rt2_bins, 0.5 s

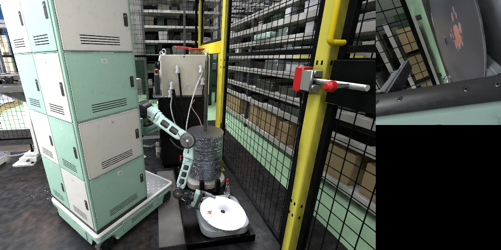R 267 -643 168, 44 -84 -32, -15 29 -95, 110. Camera -717 -1179 1076, 77 56 -31, 59 -81 0

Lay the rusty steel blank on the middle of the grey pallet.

0 112 159 127 147 137 128 0
